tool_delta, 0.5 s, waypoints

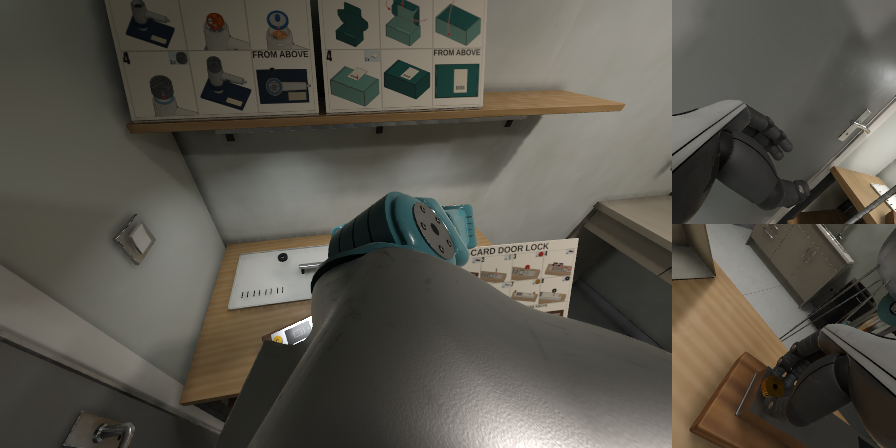R 80 644 382, 0 100 0, 35 0 -94, 19, tips 15 30 124, 24 65 126, 6 63 125. L -157 605 -320, -10 18 98, 99 1 10, 38, tips 15 -20 124, 21 -74 125, 4 -74 125. Base. Head -76 40. Camera 1555, 0 65 76, 100 0 0

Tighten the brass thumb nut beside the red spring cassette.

R502497500500500627482t501513496i498490498m500494498 L500500500500500500501t500501500i500500500m500500500 B500501500
